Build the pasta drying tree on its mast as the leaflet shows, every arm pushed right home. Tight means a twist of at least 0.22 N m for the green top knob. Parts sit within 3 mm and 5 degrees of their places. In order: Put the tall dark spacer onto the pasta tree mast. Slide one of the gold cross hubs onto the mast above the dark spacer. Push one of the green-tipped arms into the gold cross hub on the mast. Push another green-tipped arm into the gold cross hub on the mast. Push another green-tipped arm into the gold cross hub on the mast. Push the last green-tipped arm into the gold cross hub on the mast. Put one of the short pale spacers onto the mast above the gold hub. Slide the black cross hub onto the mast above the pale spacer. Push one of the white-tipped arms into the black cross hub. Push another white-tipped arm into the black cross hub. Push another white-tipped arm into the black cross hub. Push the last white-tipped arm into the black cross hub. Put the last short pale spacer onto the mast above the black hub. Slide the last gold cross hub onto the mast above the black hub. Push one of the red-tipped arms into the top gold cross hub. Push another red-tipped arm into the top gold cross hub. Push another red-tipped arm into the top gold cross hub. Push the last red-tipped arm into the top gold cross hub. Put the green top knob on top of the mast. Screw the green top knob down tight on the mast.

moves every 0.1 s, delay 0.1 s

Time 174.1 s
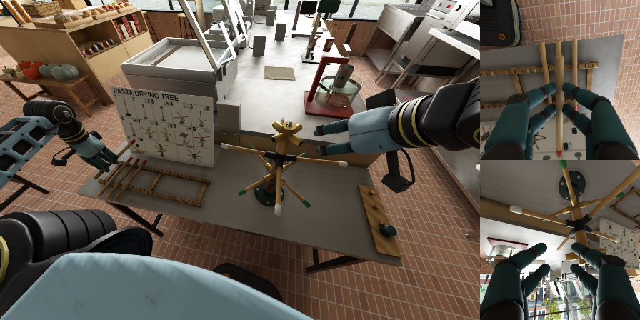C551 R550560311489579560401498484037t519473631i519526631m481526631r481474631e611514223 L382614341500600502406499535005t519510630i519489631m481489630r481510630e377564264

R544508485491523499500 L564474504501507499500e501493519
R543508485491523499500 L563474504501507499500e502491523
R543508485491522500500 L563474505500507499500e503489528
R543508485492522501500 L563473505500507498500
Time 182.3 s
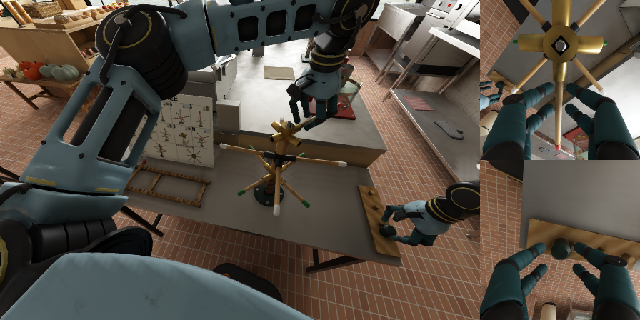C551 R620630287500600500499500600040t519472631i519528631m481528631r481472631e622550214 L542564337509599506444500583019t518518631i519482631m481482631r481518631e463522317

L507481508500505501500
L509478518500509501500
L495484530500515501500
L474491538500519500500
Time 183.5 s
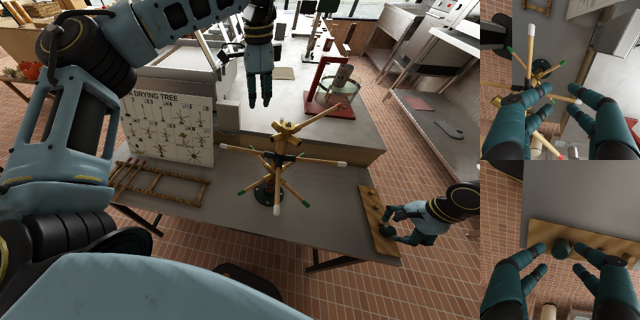C551 R620630287499600500499500600040t519472631i519528631m481528631r481472631e622550214 L505561352508600500504499600021t518519631i519481631m481482631r481519631e433526321

L438525492499522502500
L439527492500522502500
L439528492500522502500
L439528492500522502500e451520478
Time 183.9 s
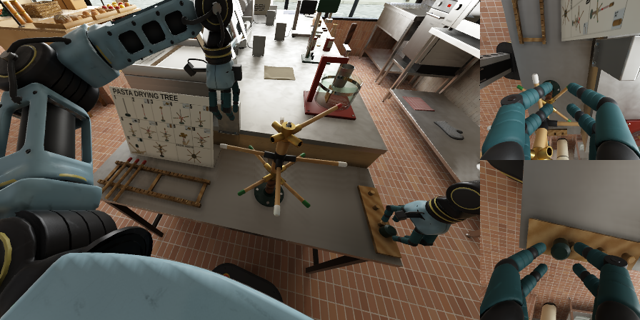C551 R620630287499600500499500600040t519472631i519528631m481528631r481472631e622550214 L483570349507600499531499595021t518519631i519481631m481482631r481519631e413534317

L439528492499522502500e455519475
L439528492499522502500
L440528491500522502500
L440528492500521502500
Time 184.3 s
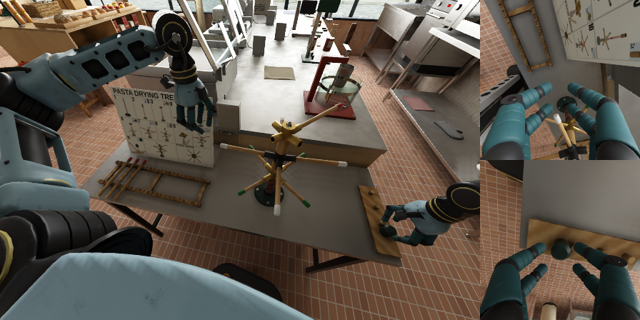C551 R620630287499600500499500600040t519472631i519528631m481528631r481472631e622550214 L462580347505600497555499583021t518519631i519481631m481482631r481519631e397541307

L440527492500521502500
L439527492500522501500
L439527492501522501500
L440528492501522501500
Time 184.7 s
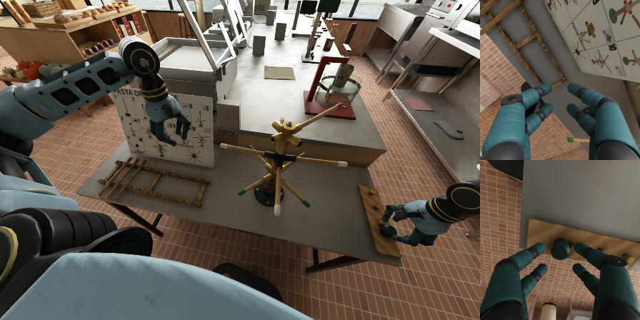C551 R620630287500600500499500600040t519472631i519528631m481528631r481472631e622550214 L441589345504600497575499566021t518519631i519481631m481482631r481519631e385549294

L440528492501522502500
L440528492501522502500
L440528492501521502500
L440527492501521501500e491513465
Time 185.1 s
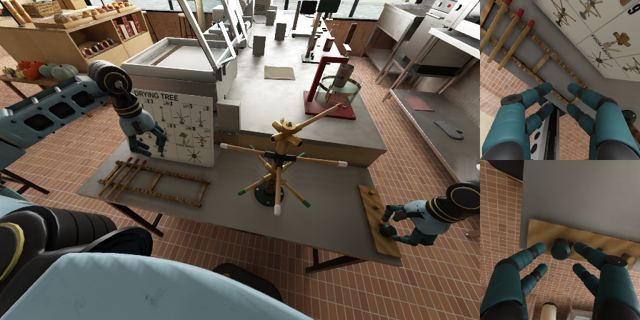C551 R620630287500600500499500600040t519472631i519528631m481528631r481472631e622550215 L420600343502600498590499544021t518519631i519481631m481482631r481519631e379553279

L440527492501522501500
L440527492501522501500
L440528492501522501500
L440528492501522501500
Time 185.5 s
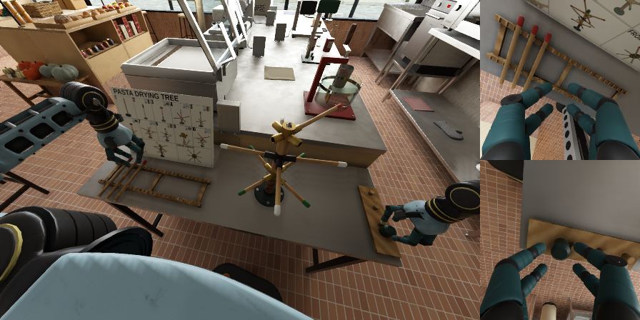C551 R620631287500600500499500600040t519472631i519528631m481528631r481472631e622550215 L399610340501600498598499519021t518519631i519481631m481482631r481519631e376557268

L440528492501522501500
L440528492501522501500e499503485
L440527493502521501500e500506489
L443529493502520501500
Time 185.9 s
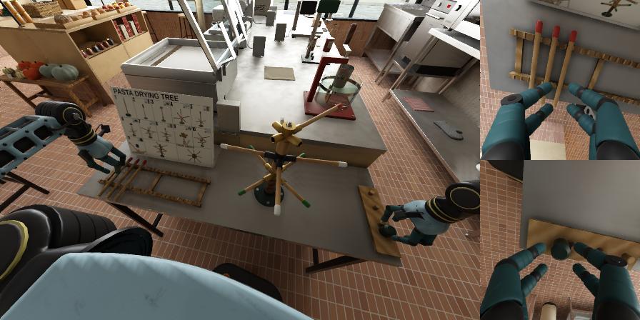C551 R620630287500600500499500600040t519472631i519528631m481528631r481472631e622550215 L378620338501600499600499492021t518519631i519481631m481482631r481519631e376558262

L455533495502516501500
L468536496501512501500
L483532498
L493524499
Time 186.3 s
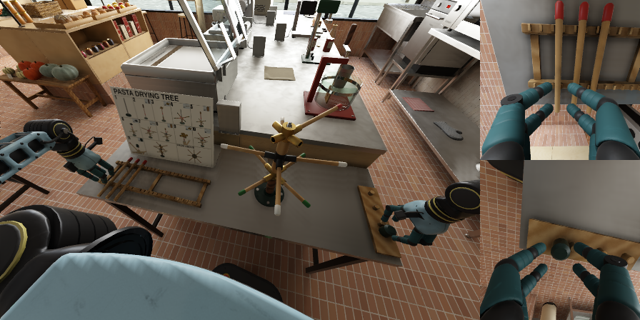C551 R620631287500600500499500600040t519472631i519528631m481528631r481472631e622550215 L365632337501600499597499476021t518519631i519481631m481482631r481519631e376559264

L499513499
L500505499501500501500
hold
hold
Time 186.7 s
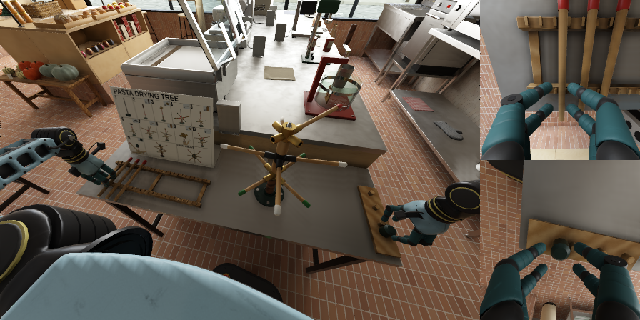C551 R620631287500600500499500600040t519472631i519528631m481528631r481472631e622550215 L364636336500600500597500475021t518519631i519481631m481482631r481519631e376559264

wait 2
L501499500
L502499500
L502499499
L502499499
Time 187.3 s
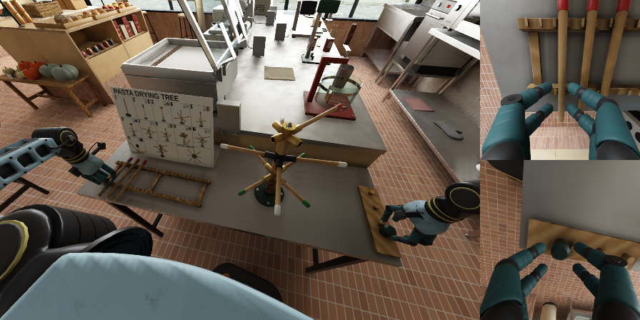C551 R620631287500600500499500600040t519472631i519528631m481528631r481472631e622550215 L365635337500600500597500475021t518519631i519481631m481482631r481519631e376558264

hold
hold
hold
L501504499
L501508500t500496500i500505500m500504500r500496500
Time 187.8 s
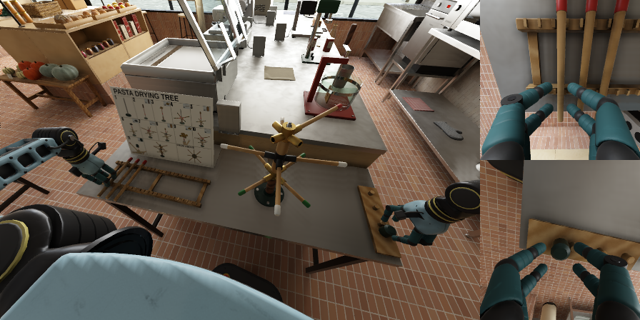C551 R620631287500600500499500600040t519472631i519528631m481528631r481472631e622550215 L365636337500600500597500475021t518519631i519481631m481482631r481519631e376558264

L501511500e501505503
L501511500t500496500i500505500r500496500e501505502
L500508499t500496500i500505499m500504500r500496500e500502503
Lt500496501i500505500m500504501r500496501e500500501
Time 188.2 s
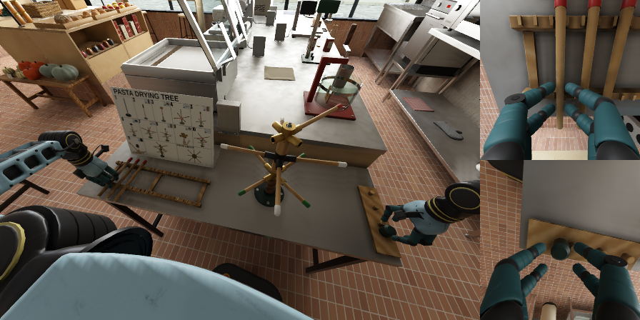C551 R620631287500600500499500600040t519472631i519528631m481528631r481472631e622550215 L365640337500600500597500475011t518514631i519487631m481486631r481514631e376559265

Lt500496500i500505500r500496500
Lt500501500i500499500m500504500r500500499
Lt500492496i500512495m500511495r500488495
L500498499t500484492i500524487m500523488r500477488
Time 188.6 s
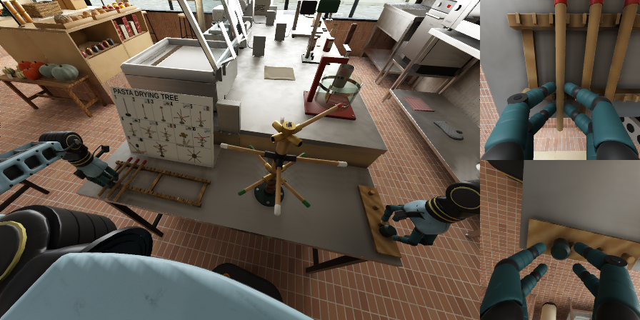C551 R620630287500600500499500600040t519472631i519528631m481528631r481472631e622550215 L365640337500600500597500475008t518512631i519488631m481488631r481513631e376559265

L501493499t500478488i500532479m500530480r500468480
L502485499500501500500i500531480r500469481
L507472500500503500500
L514461500501505501500t500480490m500529482
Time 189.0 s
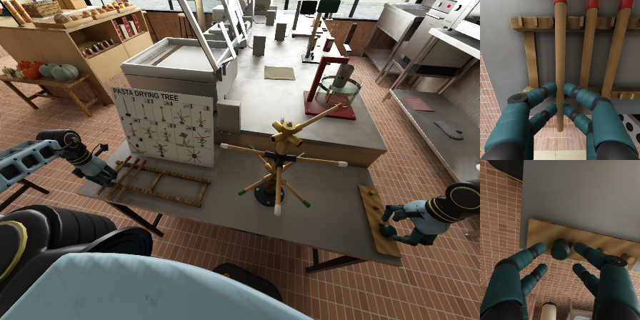C551 R620630287500600500499500600040t519472631i519528631m481528631r481472631e622550215 L366635337500600500597500474005t518511630i519489630m481490630r481511630e376559264

L528455502501509502500
L540455503501513502500e500500493
L551458505501516503500
L556463505502518503500
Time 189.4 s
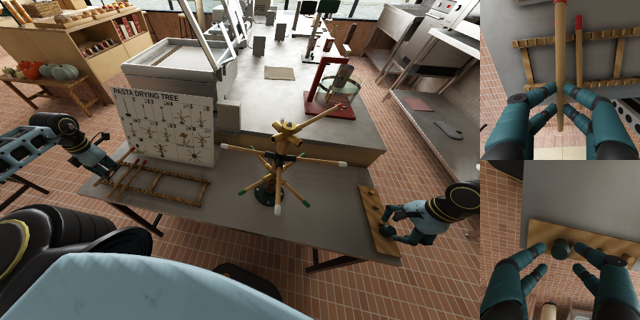C551 R620631287500600500499500600040t519472631i519528631m481528631r481472631e622550215 L378620338497600502592503461005t518511630i519489630m481490630r481511630e376559261

L559466505502518503500
L561468505502518502500
L561469505502517501500e501497520
L562469506502517501500e502497526
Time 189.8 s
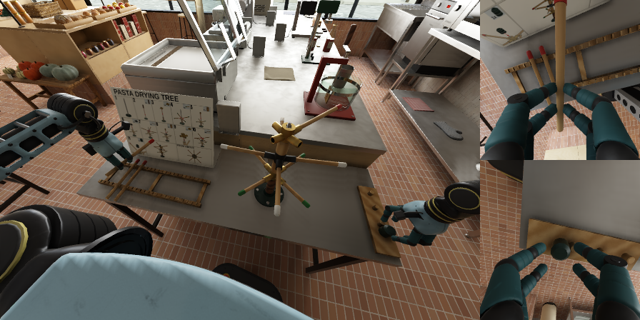C551 R620631287500600500499500600040t519472631i519528631m481528631r481472631e622550215 L399609340494600506581508443005t518511630i519489630m481490630r481511630e376557265

L561469506502517501500e504496531
L561469506502518502500e506492536
L561469505503518501500e510491539
L561469505503518501500
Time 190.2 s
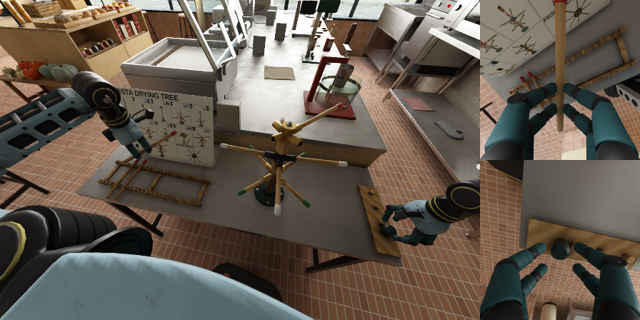C551 R620630287500600500499500600040t519472631i519528631m481528631r481472631e622550215 L420598343493599511567512427005t518511630i519489630m481490630r481511630e378554276

L561469505503517501500
L561469505503517501500
L561469505503517501500
L560469505504517500500
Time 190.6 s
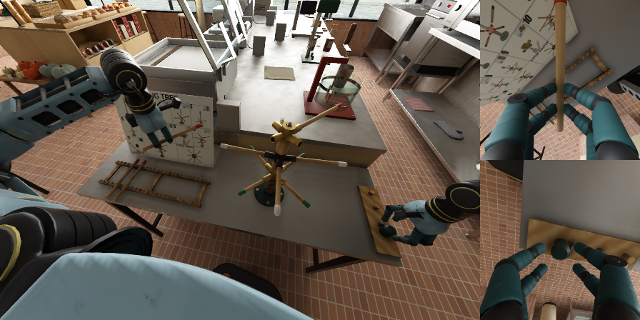C551 R620630287500600500499500600040t519472631i519528631m481528631r481472631e622550215 L441587345494599516551516415005t518511630i519489630m481490630r481511630e384549292

L560469505504517500500
L560469505504517500500
L560469505503518500500e538477538
L560469505503518499500e540475533
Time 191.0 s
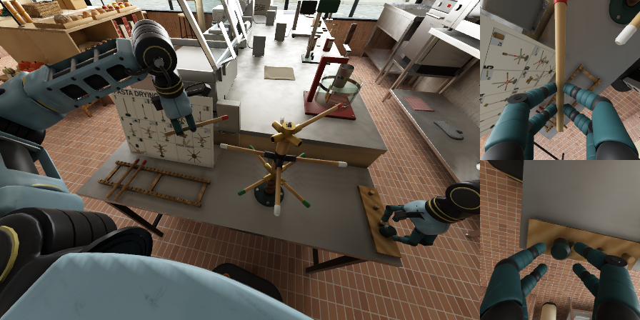C551 R620630287500600500499500600040t519472631i519528631m481528631r481472631e622550215 L462576347497598521532520407005t518511630i519489630m481490630r481511630e396542307

L560469506504517499500
L560469505504517499500
L559469505504517499500
L559470505504517499500
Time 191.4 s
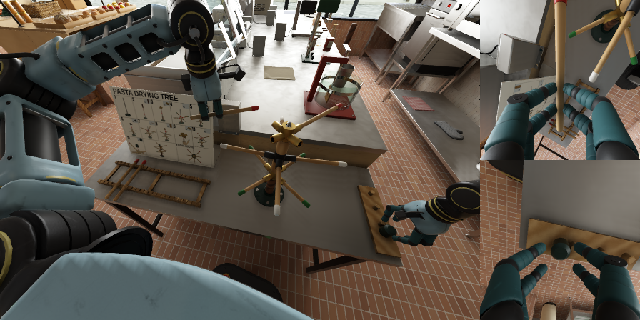C551 R620630287500600500499500600040t519472631i519528631m481528631r481472631e622550214 L484565349502597524512524404005t518511630i519489630m481490630r481511630e412533316

L559470506504517498500
L560472506505518498500t500481491m500529481r500470482
L561475505505518498500
L563480505505518498500e552485505
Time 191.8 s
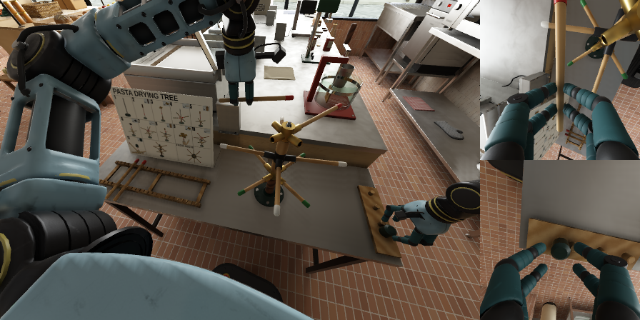C551 R620630287500600500499500600040t519472631i519528631m481528631r481472631e622549214 L505555351508596527492528404005t518511630i519490630m481490630r481511630e430527321

L564486504504517498500
L565492503504517497500
L565496497504518497500
L563499489504519496500
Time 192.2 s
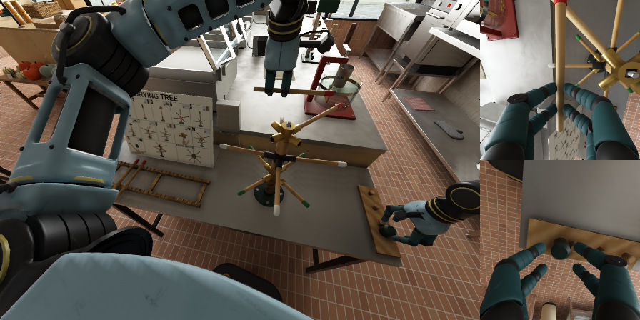C551 R620631287500600500499500600040t519472631i519528631m481528631r481472631e621550214 L528552352516595528473532409005t518511630i519490630m481490630r481511630e448524321

L558500476504519496500
L552500464504519496500
L542499453504519496500
L532499444504519496500
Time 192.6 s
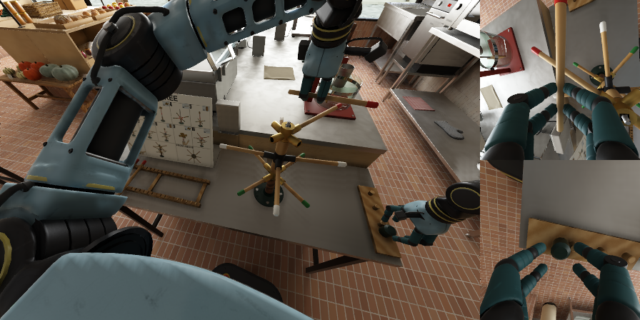C551 R620631287500600500499500600040t519472631i519528631m481528631r481472631e621550214 L548552341525593527454536419005t518511630i519490630m481490630r481511630e461524319

L518500439503519496500
L506500435502519496500
L492500435502518496500
L482500436501518496500
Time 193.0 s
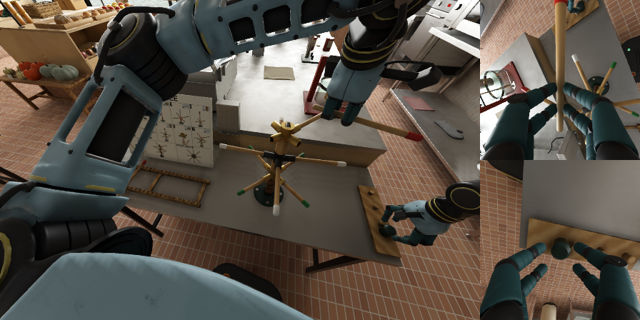C551 R620631287499600500499500600040t519472631i519528631m481528631r481472631e621550215 L553552319535590524439542433005t518511630i519490630m481490630r481511630e461523319

L475505442501516497500
L474512450500515497500e479503505
L478522469500510498500
L484529488
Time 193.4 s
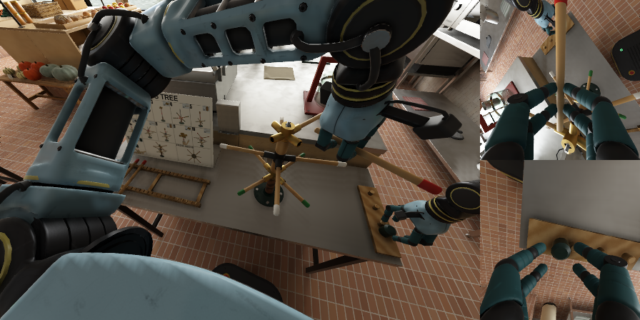C551 R620630287499600500499500600040t519472631i519528631m481528631r481472631e622550215 L545555301543588519430546446005t518511630i519490630m481490630r481511630e453524321

L490528501499502500500
L493523505
L496513503
hold
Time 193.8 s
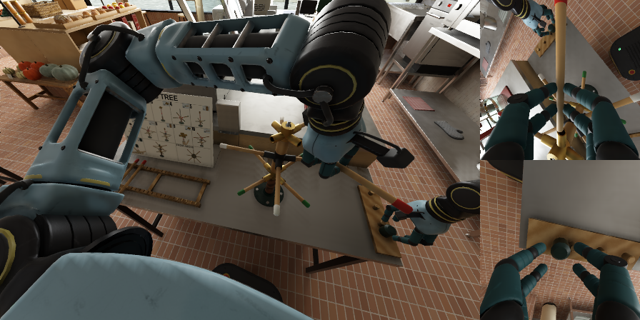C551 R620630287499600500499500600040t519472631i519528631m481528631r481472631e621549214 L543563301543588518429546447005t518511630i519490630m481490630r481511630e450528322

hold
hold
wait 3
L497500499
hold
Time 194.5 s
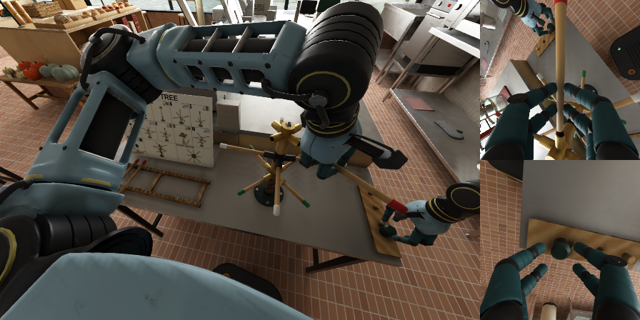C551 R620630287500600500499500600040t519472631i519528631m481528631r481472631e621549215 L543564302543588517429545447005t518511630i519490630m481490630r481511630e450528323

L497500500
hold
hold
hold
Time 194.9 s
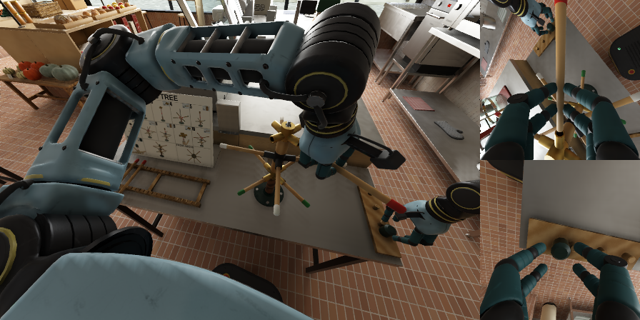C551 R620630287500600500499500600040t519472631i519528631m481528631r481472631e621550215 L542564302543588517429545447005t518511630i519490630m481490630r481511630e450528323

Lm500530480
L497500501
L496500503
L495501504
L495501505
L495500505
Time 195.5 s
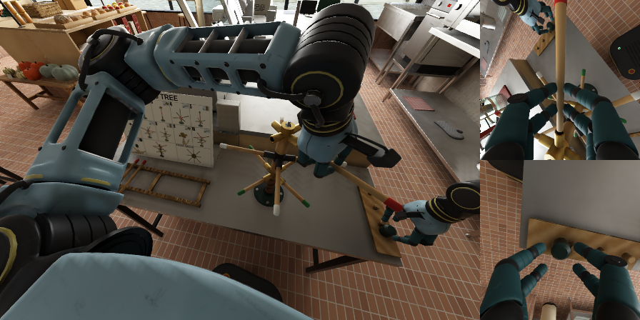C551 R620630287500600500499500600040t519472631i519528631m481528631r481472631e621550215 L542564303543588517429545447005t518511630i519490630m481490630r481511630e448529323

L495500506
L495500505
L495500505
L495500505
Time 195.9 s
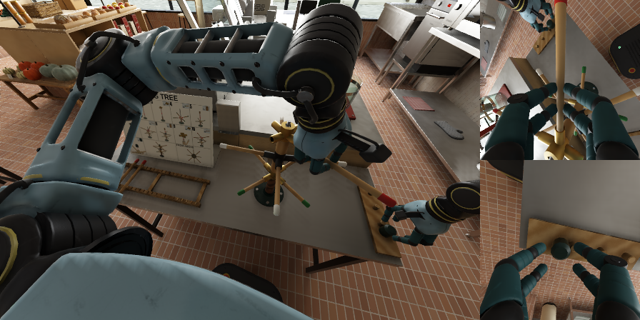C551 R620630287499600500499500600040t519472631i519528631m481528631r481472631e621550215 L540565305543588517429545447005t518511630i519490630m481490630r481511630e446530323

L495500506
L495500506
L495500505
L495500505
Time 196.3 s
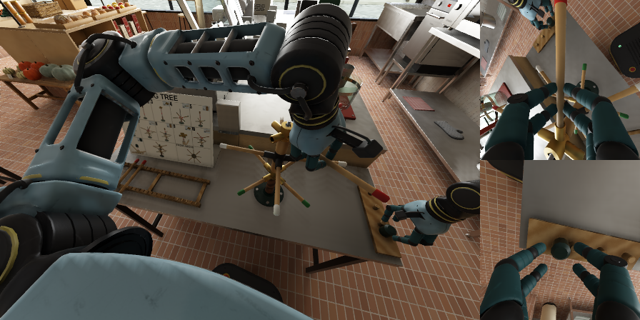C551 R620630287499600500499500600040t519472631i519528631m481528631r481472631e622550215 L539565307543588517429545447005t518511630i519490630m481490630r481511630e445530324

L495500505
L495500505
L495500505
L495500505
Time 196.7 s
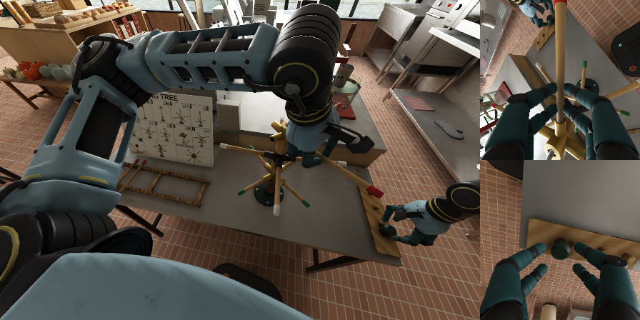C551 R620630287499600500499500600040t519472631i519528631m481528631r481472631e622550215 L538565309543588517429545447005t518511630i519490630m481490630r481511630e443531324

L494500505
L494500505
L498499500
hold
